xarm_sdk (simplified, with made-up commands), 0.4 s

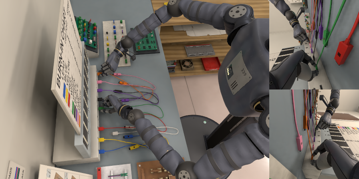R 661 -251 41, 82 18 -54, -9 98 20, 2, tips 10 35 125, 16 58 126, 6 45 62, -10 43 56, -22 42 51. L 641 -36 42, 84 1 -55, -5 100 -7, 2, tips 14 -34 124, 17 -58 126, 6 -45 63, -10 -43 56, -22 -42 51. Base. Camera 513 449 992, -3 -53 -85, -100 2 2
right.set_servo_cartesian([660.7, -251.3, 40.7, 159.4, 54.7, 167.9])
right.set_gripper_position(14)
right.move_thumb(10.4, 34.9, 124.5)
right.move_index(15.7, 58.1, 126.2)
right.move_middle(6.4, 44.8, 62.5)
right.move_ring(-10.1, 43.2, 55.8)
right.move_little(-21.8, 41.8, 50.7)
left.set_servo_cartesian([641.4, -35.6, 42.2, -172.3, 56.6, -170.4])
left.set_gripper_position(22)
left.move_thumb(14.3, -33.6, 124.4)
left.move_index(16.7, -57.6, 126.1)
left.move_middle(6.2, -44.6, 63.0)
left.move_ring(-9.8, -43.0, 56.0)
left.move_little(-21.8, -42.1, 51.3)
base.move(0.0, 0.0, 0.0)

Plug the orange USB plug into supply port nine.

right.set_servo_cartesian([674.4, -249.4, 39.2, 159.4, 54.7, 167.8])
right.set_gripper_position(0)
right.move_thumb(16.1, 62.6, 113.4)
right.move_index(21.3, 30.3, 113.6)
right.move_middle(6.3, 44.1, 63.2)
right.move_ring(-10.2, 43.3, 55.6)
right.move_little(-22.1, 41.7, 50.6)
left.set_servo_cartesian([655.5, -33.4, 39.7, -172.4, 56.6, -170.4])
left.set_gripper_position(0)
left.move_thumb(17.3, -59.7, 114.3)
left.move_index(20.5, -32.0, 114.3)
left.move_middle(6.2, -44.1, 63.4)
left.move_ring(-9.8, -43.0, 55.6)
left.move_little(-21.4, -41.4, 51.0)
base.move(0.2, 0.0, 0.0)
